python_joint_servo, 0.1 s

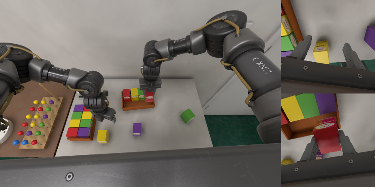R joints 88 6 -118 87 -61 -1 -12, 508 -75 155, 0 0 -100, 6 -100 0, 46. L joints 79 22 -116 118 -68 -23 -18, 372 165 125, 0 0 -100, -39 -92 0, 73. Torso joints 894. Base. Head -3 58. Camera 119 -3 776, 53 -3 -85, -6 -100 0
right.servo_j([1.538, 0.102, -2.068, 1.521, -1.071, -0.011, -0.205])
right.gripper.move(0.046)
left.servo_j([1.382, 0.382, -2.026, 2.067, -1.182, -0.404, -0.320])
left.gripper.move(0.073)
torso.move(0.894)
base.move(0.000, 0.000, 0.000)
head.move(-0.056, 1.013)

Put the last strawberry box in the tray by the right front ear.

right.servo_j([1.539, 0.103, -2.066, 1.523, -1.071, -0.011, -0.203])
right.gripper.move(0.044)
left.servo_j([1.342, 0.436, -2.057, 2.225, -1.218, -0.512, 0.037])
base.move(0.000, 0.000, 0.001)
head.move(-0.057, 1.011)
